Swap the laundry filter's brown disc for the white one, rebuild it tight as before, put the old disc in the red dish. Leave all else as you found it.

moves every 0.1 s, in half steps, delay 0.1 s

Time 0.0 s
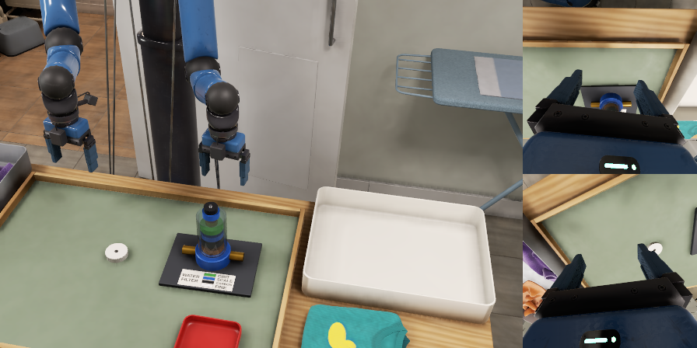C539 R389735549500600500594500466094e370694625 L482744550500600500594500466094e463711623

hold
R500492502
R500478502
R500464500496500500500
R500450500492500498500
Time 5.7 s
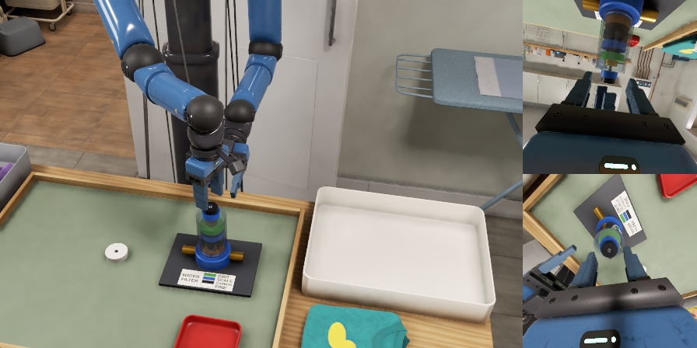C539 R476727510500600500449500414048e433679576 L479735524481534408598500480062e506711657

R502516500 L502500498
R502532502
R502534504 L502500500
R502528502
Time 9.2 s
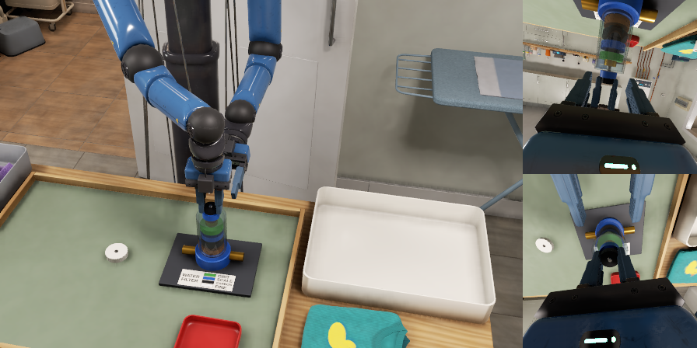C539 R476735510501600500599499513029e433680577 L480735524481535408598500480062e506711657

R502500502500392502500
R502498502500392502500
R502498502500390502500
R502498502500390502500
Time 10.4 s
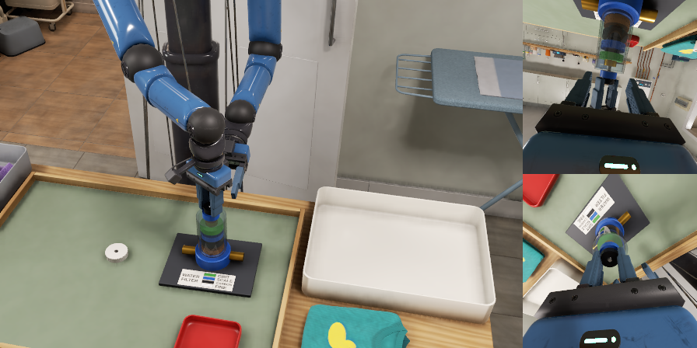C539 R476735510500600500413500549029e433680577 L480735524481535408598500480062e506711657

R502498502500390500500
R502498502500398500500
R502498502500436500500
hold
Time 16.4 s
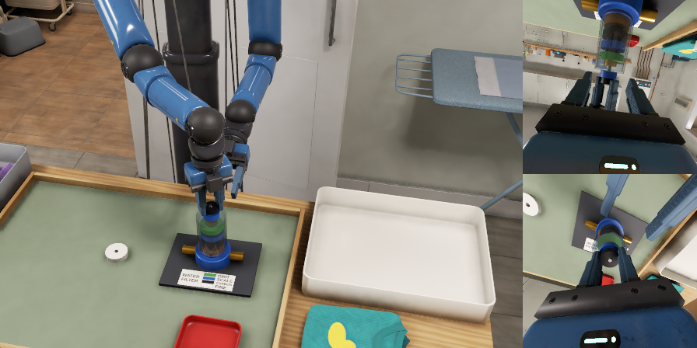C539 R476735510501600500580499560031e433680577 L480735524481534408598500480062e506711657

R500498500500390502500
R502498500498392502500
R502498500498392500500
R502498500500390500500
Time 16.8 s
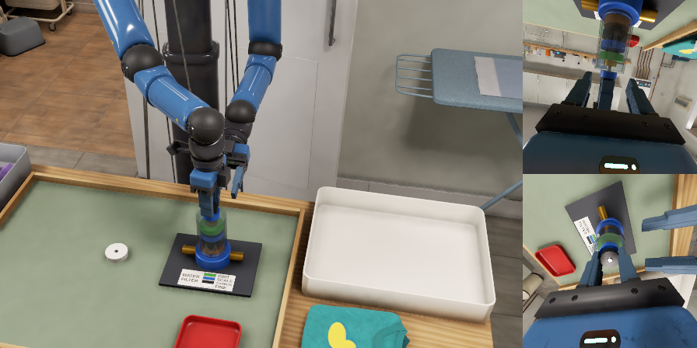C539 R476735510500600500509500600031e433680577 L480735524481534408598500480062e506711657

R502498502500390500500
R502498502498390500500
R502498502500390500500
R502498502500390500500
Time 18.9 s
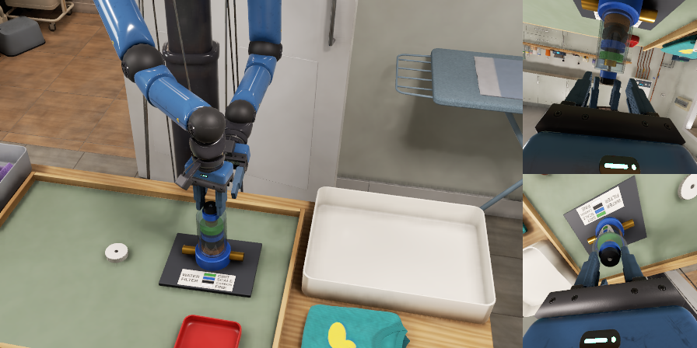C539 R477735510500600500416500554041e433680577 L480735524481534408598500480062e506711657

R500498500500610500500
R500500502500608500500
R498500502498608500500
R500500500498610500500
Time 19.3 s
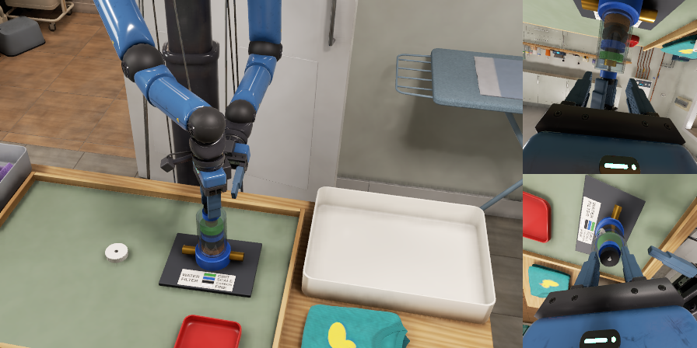C539 R477734510500600500484500599041e433680577 L480735524481534408598500480062e506711657

R500500500500610500500
R500498500500610500500
R500498500500608500500
R500498500500608498500
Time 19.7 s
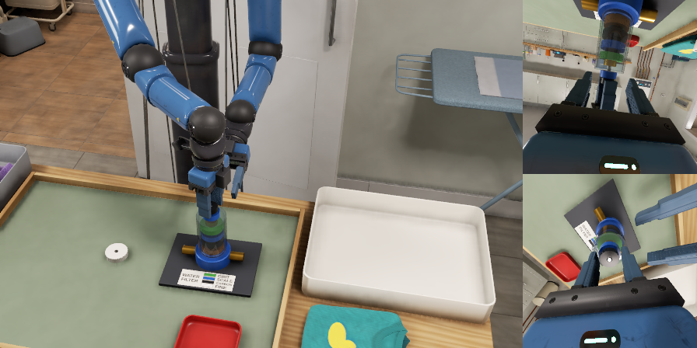C539 R477734510500600500562500578041e433680577 L480735524481534408598500480062e506711657

R500500500500610498500
R498500502500610500500
R500500502500608500500
R500500500500608500500
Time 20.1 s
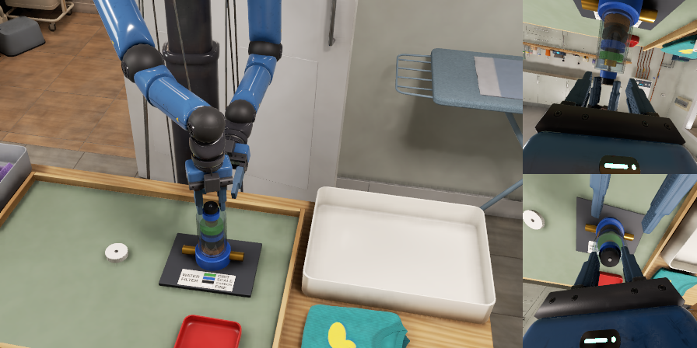C539 R476734510500600500600500506041e433680577 L480735524481534408598500480062e506711657

R500500500500608500500
R500498500500610500500
R500500500500610500500
R500500500500608500500
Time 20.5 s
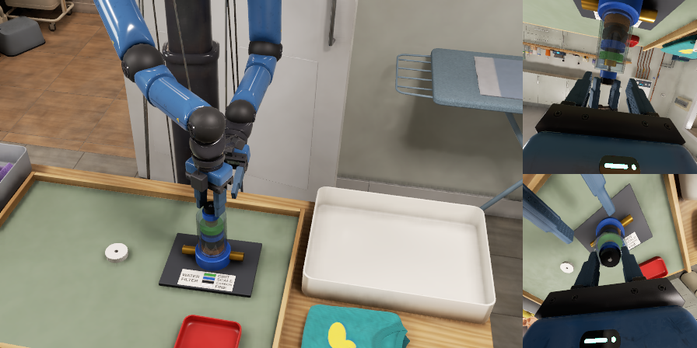C539 R477735510500600500571500430041e433680577 L480735524481534408598500480062e506711657

R500498500498608500500
R500498500498610500500
R500500502500602498500
R500500502500562500500
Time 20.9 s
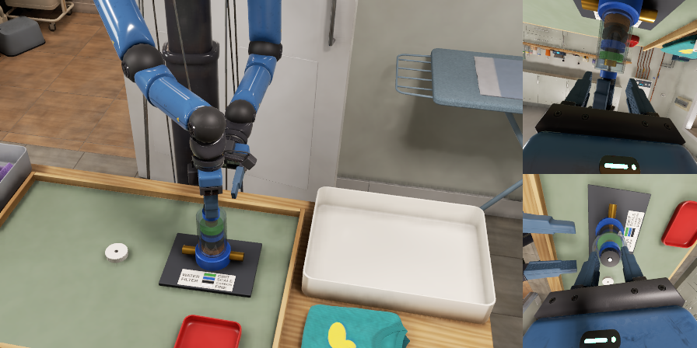C539 R477734510500600500498500400041e433680577 L480735524481534408598500480062e506711657

R500500500500522500500
hold
hold
R500498500500498500460
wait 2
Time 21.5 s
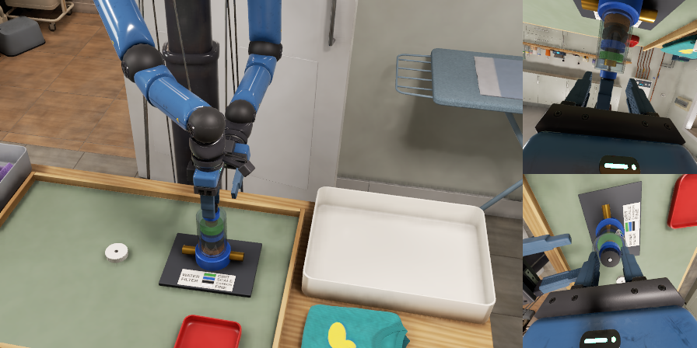C539 R477734510500600500488500401041e433680577 L480735524481534408598500480062e506711657

hold
hold
hold
R500500502500492500500
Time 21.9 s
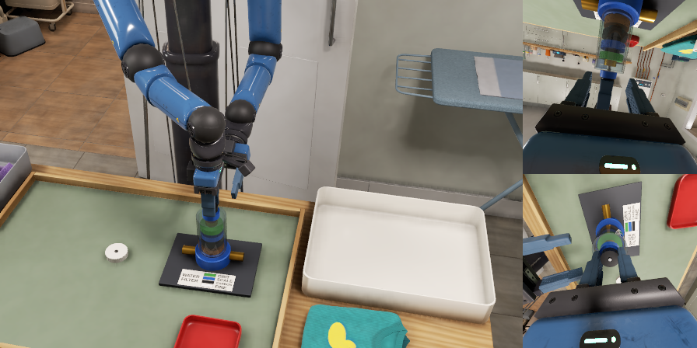C539 R477734510500600500489500401030e433680577 L480735524481534408598500480062e506711657

R500500502500454500500
R498500502500412500500
R498500502500394500500
R498500502500392500500
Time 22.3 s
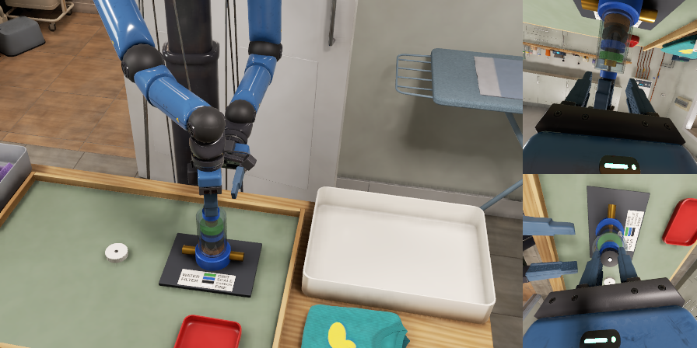C539 R477734510500600500533500406030e433680577 L480735524481534408598500480062e506711657

R500500502500392500500
R500500502500392500500
R500500502500390500500
R500500502500390500500
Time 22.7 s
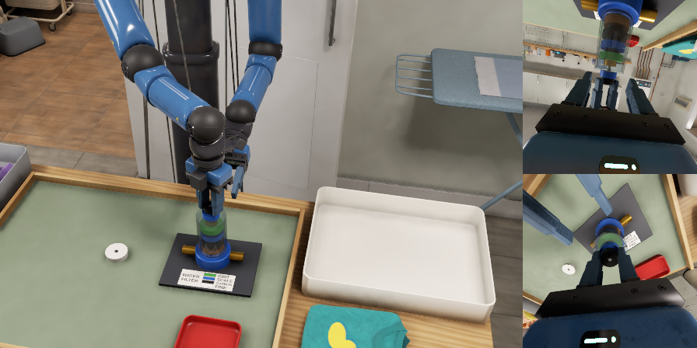C539 R477734510500600500592500461030e433680577 L480735524481534408598500480062e506711657

R500500502500390500500
R500500500500390502500
R500500500500392500500
R500500502500392500500
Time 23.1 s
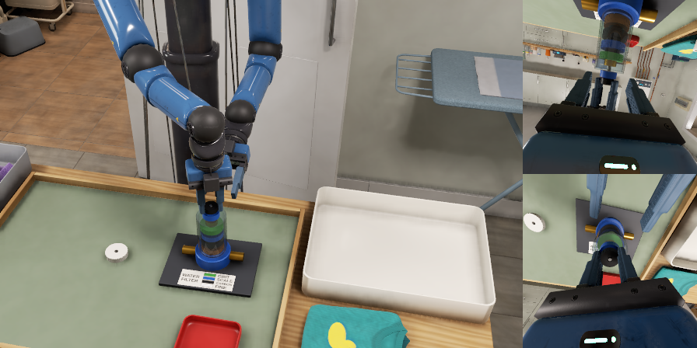C539 R476734510500600500591500542030e433680577 L480735524481534408598500480062e506711657

R500500502500390502500
R500500502500390500500
R500500502500390500500
R500500502500390500500
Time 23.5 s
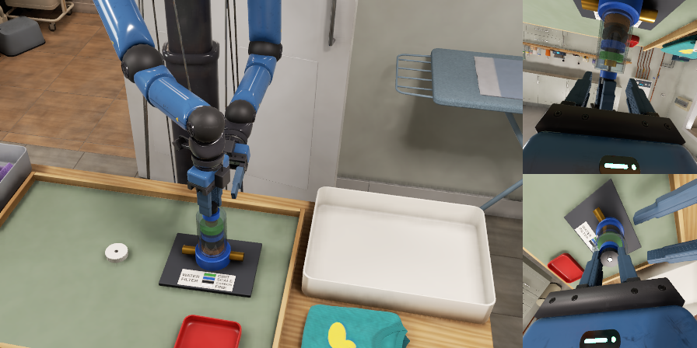C539 R476734510500600500529500596030e433680577 L480735524481535408598500480062e506711657

R500500502500390500500
R500500502500392502500
R500500502500390502500
R500500502500390500500
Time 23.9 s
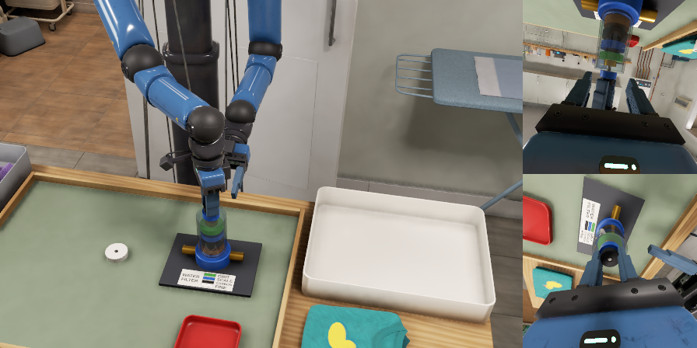C539 R476734510500600500449500586030e433680577 L480735524481534408598500480062e506711657

R500500502500392500500
R500500502500392500500
R500500502500390500500
R500500502500398502500
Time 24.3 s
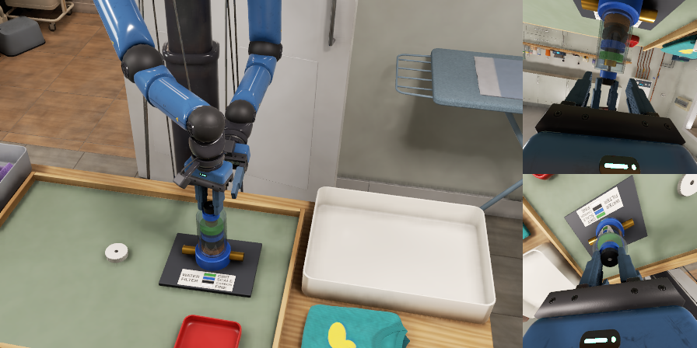C539 R476734510500600500402501519030e433680577 L480735524481534408598500480062e506711657

R500500502500438502500
R500500502500478500500
hold
hold
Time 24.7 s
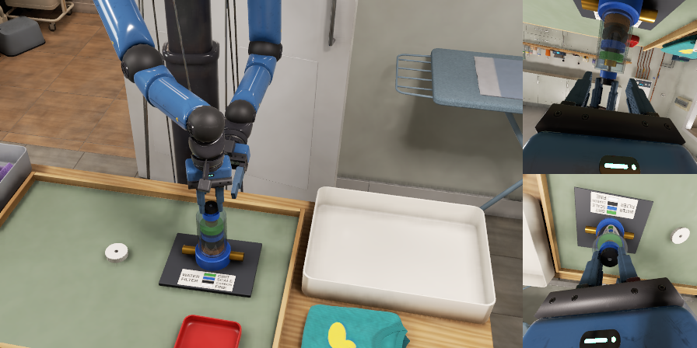C539 R477734510501600500402501480030e433680577 L480735524481534408598500480062e506711657

R500500502500500500511
hold
hold
hold
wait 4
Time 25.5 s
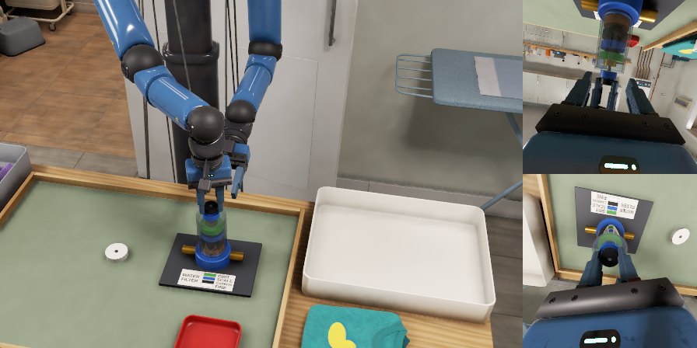C539 R476734510501600500402500480041e433680577 L480735524481534408598500480062e506711657

R500498500500508502500
R500498500500548500500
R500498500500588500500
R498500500500606500500
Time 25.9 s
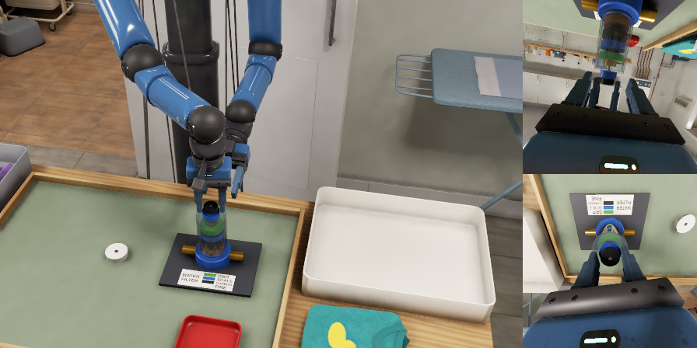C539 R477734510500600500401500515041e433680577 L480735524481534408598500480062e506711657

R500500500500608500500
R500500500500610500500
R500498500500610500500
R500498500500608500500
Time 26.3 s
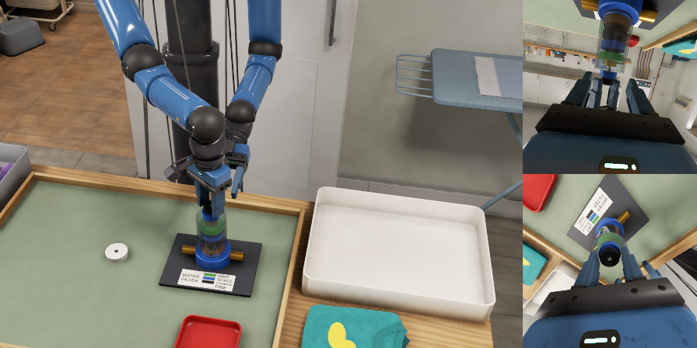C539 R476734510500600500445500584041e433680577 L480735524481534408598500480062e506711657

R500500500500608500500
R500500502500610500500
R500500502498610500500
R500500500498608500500
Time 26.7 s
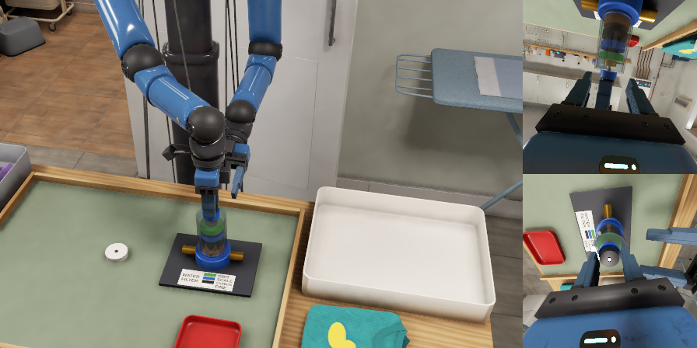C539 R477734510500600500526500597041e433680577 L480735524481534408598500480062e506711657

R500500500500608500500
R500498500500610500500
R500498500500610498500
R500500500500608498500
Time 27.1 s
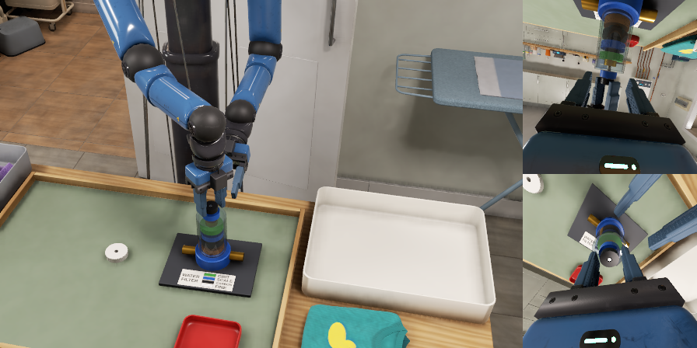C539 R477734510500600500589500546041e433680577 L480735524481534408598500480062e506711657

R498500500500608500500
R500498500500610500500
R500500502500610500500
R500500502500608500500
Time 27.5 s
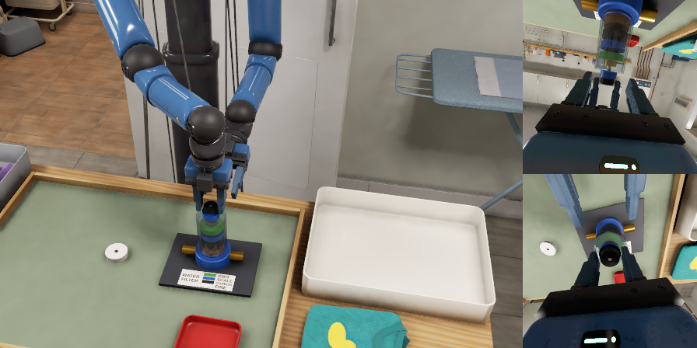C539 R476734510500600500594500465041e433680577 L480735524481534408598500480062e506711657

R500500500500608500500
R500498500500610500500
R500500500500610500500
R500500500498608500500
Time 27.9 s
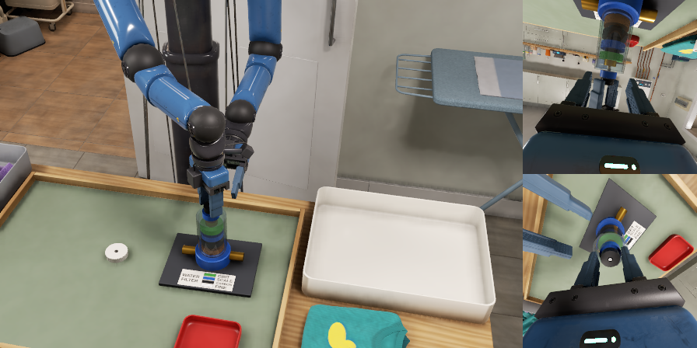C539 R477734510500600500536500407041e433680577 L480735524481534408598500480062e506711657

R500498500498600500500
R500498502500562500500
R500500500500522500500
R500500500
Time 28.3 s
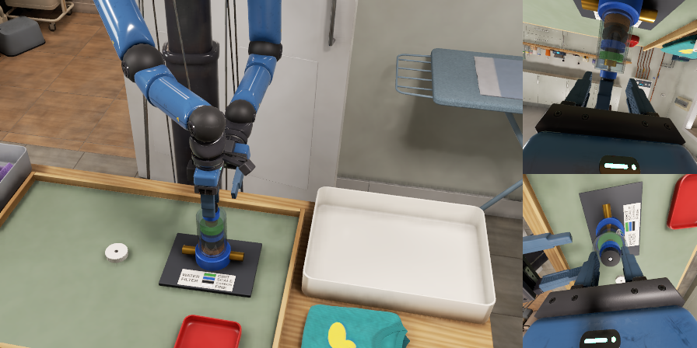C539 R477734510500600500488500401041e433680577 L480735524481534408598500480062e506711657

hold
R500500500500500500460
hold
hold
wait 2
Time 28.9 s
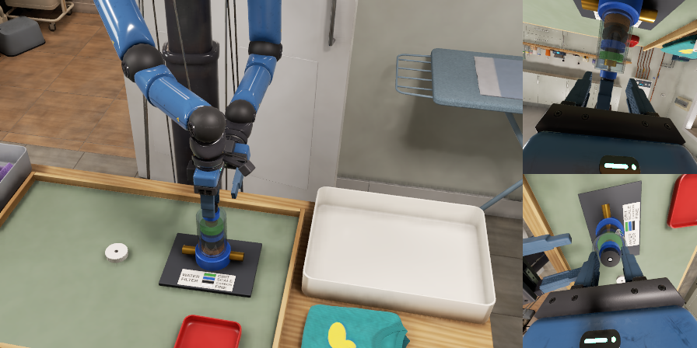C539 R477734510500600500488500401031e433680577 L480735524481534408598500480062e506711657

hold
R500498502500492500500
R500498502500452500500
R500498502500412500500
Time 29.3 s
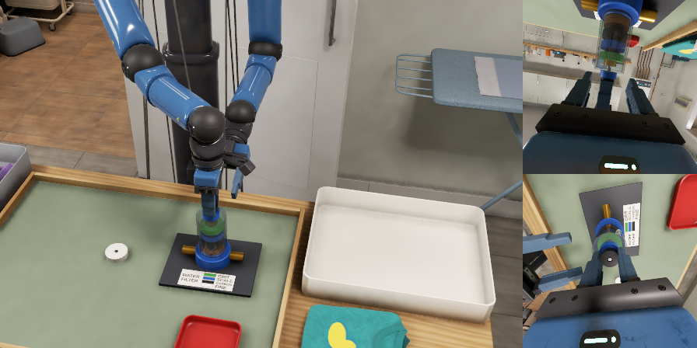C539 R477734510500600500504500400030e433680577 L480735524481535408598500480062e506711657

R500498502500394500500
R500498502500392500500
R500498502500392500500
R500498502502390500500
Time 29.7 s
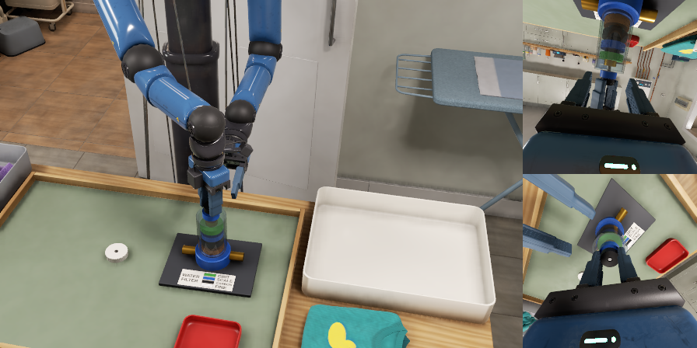C539 R477734510500600499576500434030e433680577 L480735524481534408598500480062e506711657

R500498502502390500500
R500498502500390500500
R500498502500390502500
R500498502500392502500
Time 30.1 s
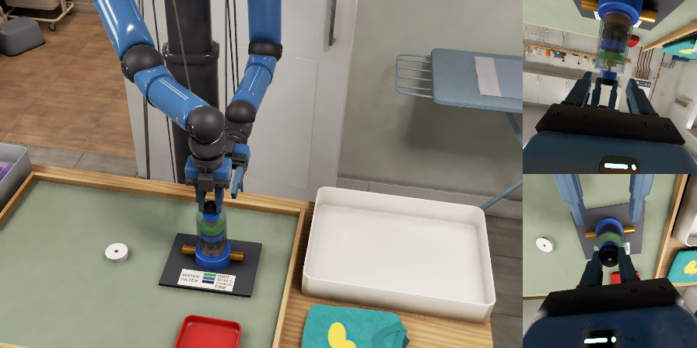C539 R476734510500600500599500513030e433680577 L480735524481535408598500480062e506711657

R500498502500392500500
R500498502500390502500
R500498502500390502500
R500498502500392500500
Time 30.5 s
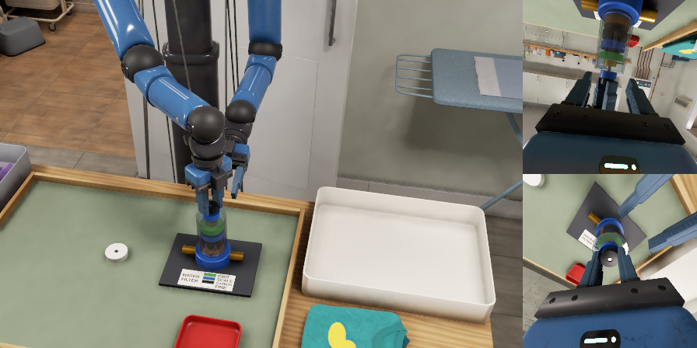C539 R476734510500600500557500582030e433680577 L480735524481535408598500480062e506711657

R500498502500390500500
R500498502500390502500
R500498502500392502500
R500498502500390500500
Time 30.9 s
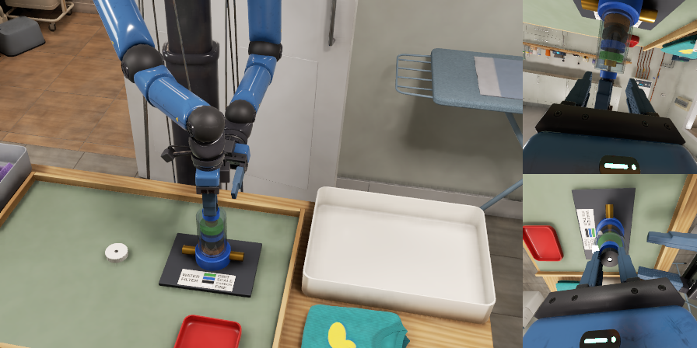C539 R476734510500600500478500597030e433680577 L480735524481535408598500480062e506711657

R500498502500390500500
R500498502500392500500
R500498502500392500500
R500498502500390500500
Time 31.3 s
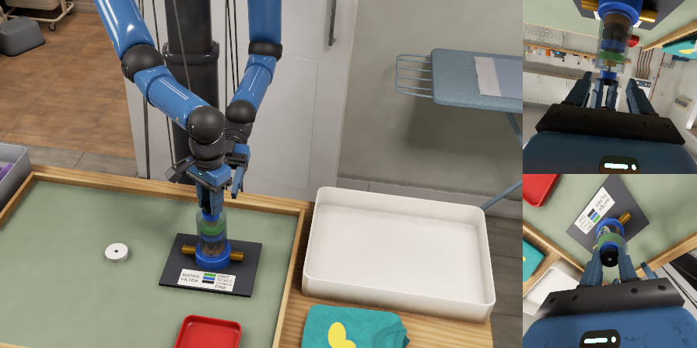C539 R476734510500600500413500549030e433680577 L480735524481535408598500480062e506711657

R500498502500390500500
R500498502500398500500
R500498502500438500500
R500498502500478500500
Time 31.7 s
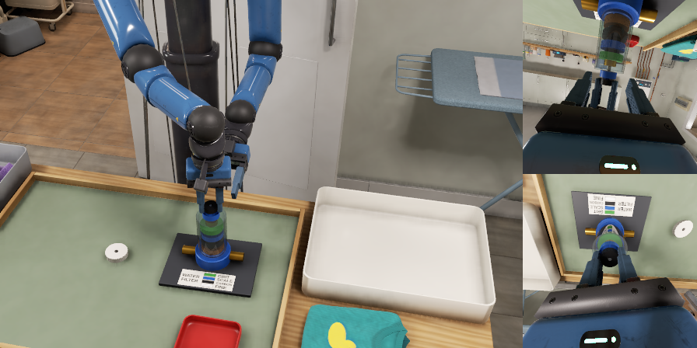C539 R477734510500600500402500482030e433680577 L480735524481535408598500480062e506711657

hold
hold
R500498502500500502511
hold
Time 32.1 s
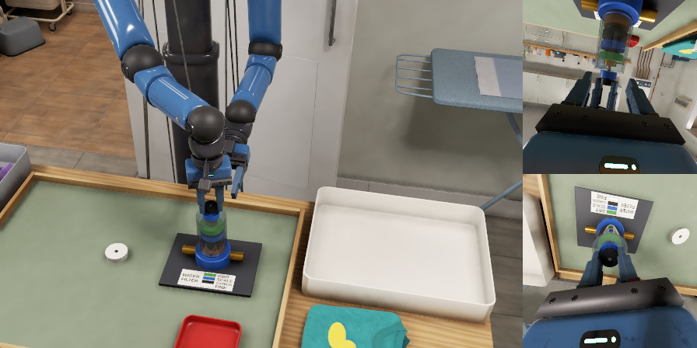C539 R477734510500600500402500480030e433680577 L480735524481535408598500480062e506711657

hold
hold
hold
hold
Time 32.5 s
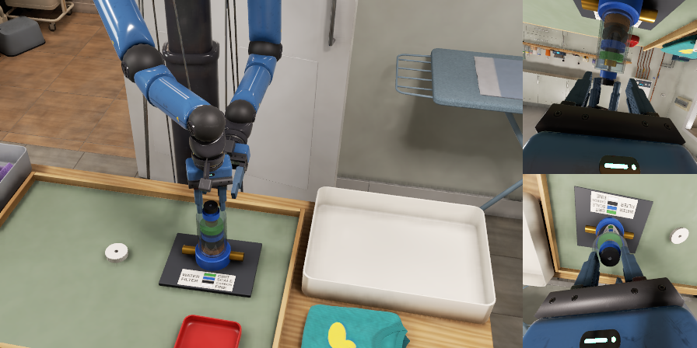C539 R477734510500600500402500480041e433680577 L480735524481534408598500480062e506711657

R498500500500508500500
R498500500500546500500
R500500500500584500500
R500500500500600500500
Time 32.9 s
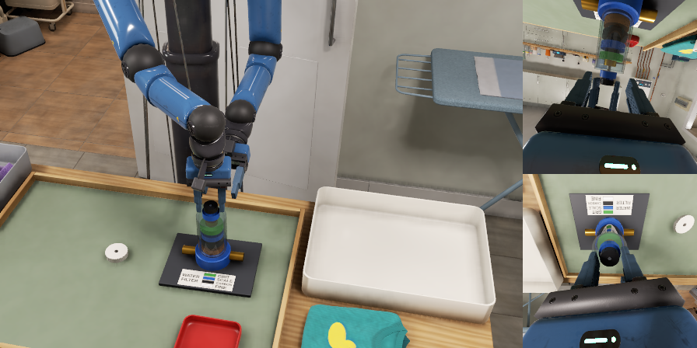C539 R476734510500600500401500514041e433680577 L480735524481534408598500480062e506711657

R500500502500604500500
R500500502500606500500
R500500500500606500500
R500498500498604500500
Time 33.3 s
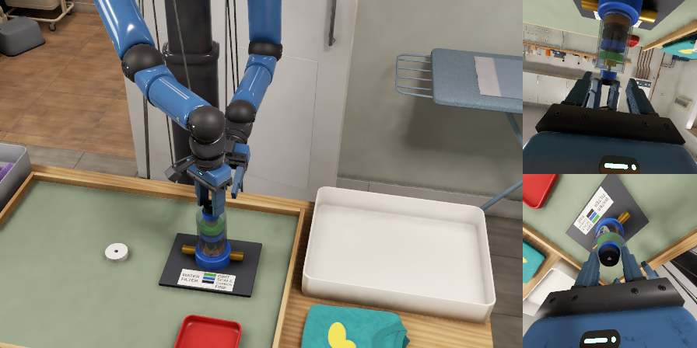C539 R476734510500600500441500581041e433680577 L480735524481534408598500480062e506711657

R500498500498604500500
R500500502500604498500
R500500500500604498500
R500500500500604500500
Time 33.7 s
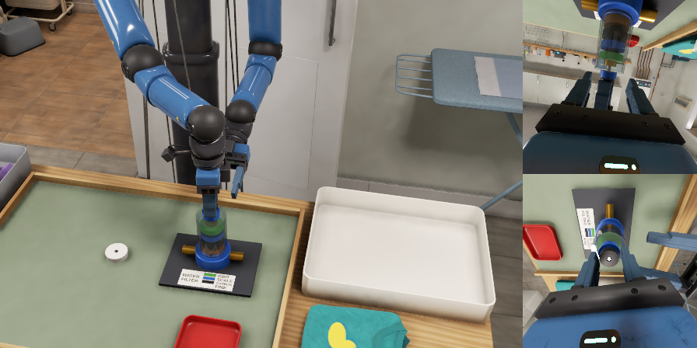C539 R476734510500600500517500599041e433680577 L480735524481534408598500480062e506711657

R500498500500606500500
R500498500500606500500
R500500500500604500500
R500500500500604500500
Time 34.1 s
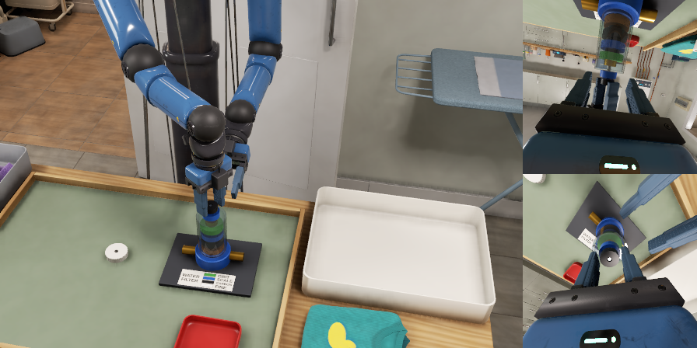C539 R477734510500600500583500556041e433680577 L480735524481534408598500480062e506711657

R500500502500604500500
R500500502500604500500
R500500500500606500500
R500498500500604498500
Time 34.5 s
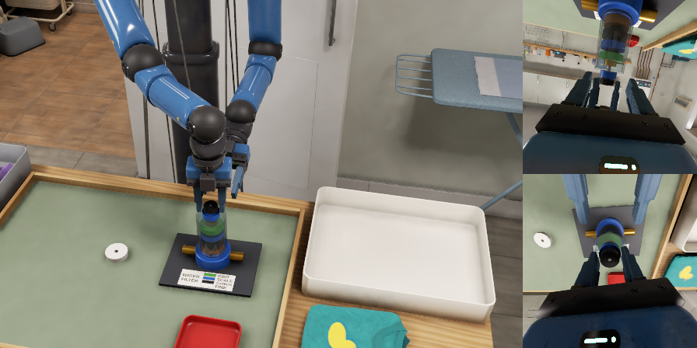C539 R477734510500600500598500479041e433680577 L480735524481534408598500480062e506711657

R498498500498604498500
R498500500500604500500
R500500500500604500500
R500498500500604500500
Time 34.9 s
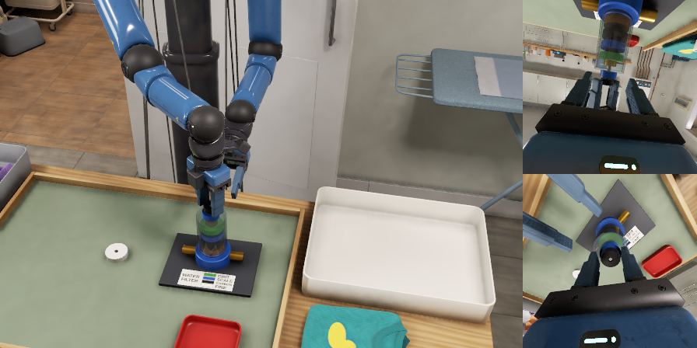C539 R476734510500600500553500415041e433680577 L480735524481534408598500480062e506711657

R500500502500604500500
R500500500500606500500
R500500500500598500500
R500498500500560500500
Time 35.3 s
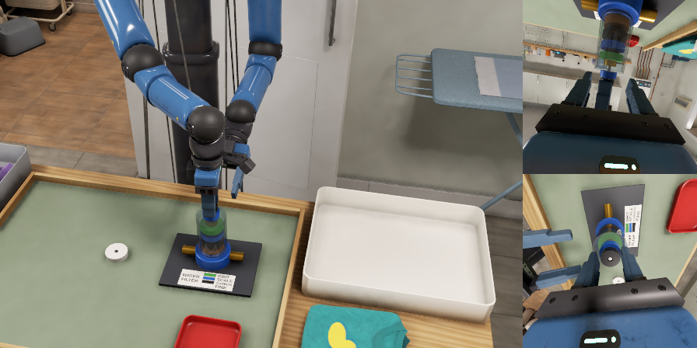C539 R476734510500600500478500402041e433680577 L480735524481534408598500480062e506711657

R500498502500520500500
hold
hold
R500500500500500500460
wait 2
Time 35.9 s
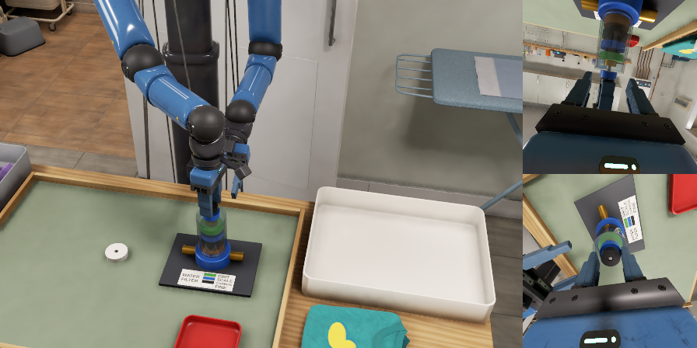C539 R476734510500600500469500405041e433680577 L480735524481534408598500480062e506711657

hold
hold
hold
R500500502500492500500
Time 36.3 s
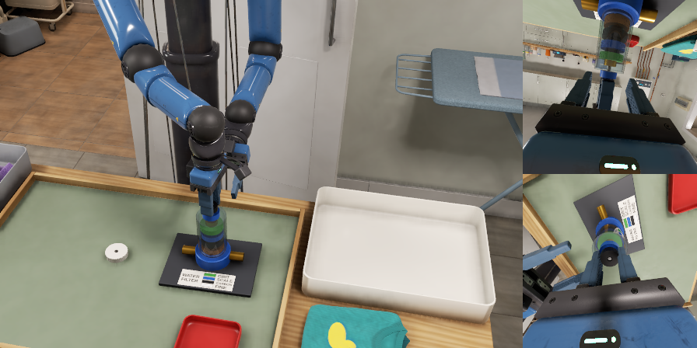C539 R476734510500600500469500405030e433680577 L480735524481534408598500480062e506711657

R500500502500454500500
R500500502500414500500
R502500502500396500500
R502500502500394500500
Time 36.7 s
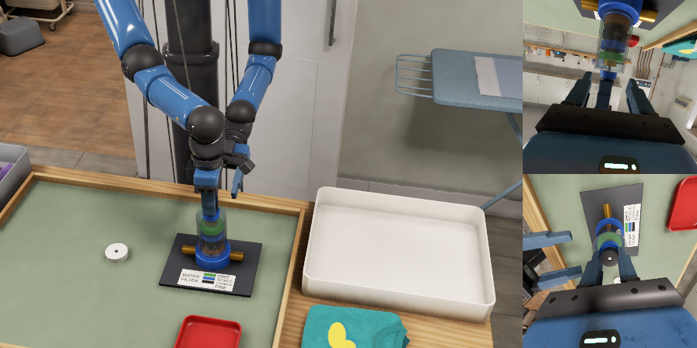C539 R476734510500600500513500401030e433680577 L480735524481534408598500480062e506711657

R502500502500394500500
R500500502500392500500
R500500502500392500500
R500500502500392500500
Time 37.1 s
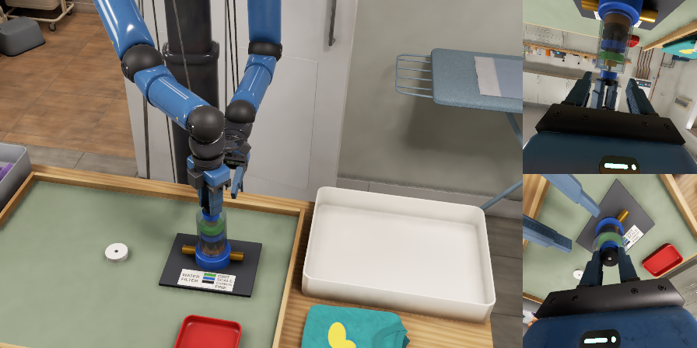C539 R476734510500600500581500442030e433680577 L480735524481535408598500480062e506711657

R500500502500394500500
R500500502500394500500
R500500502500392502500
R500500502500392502500
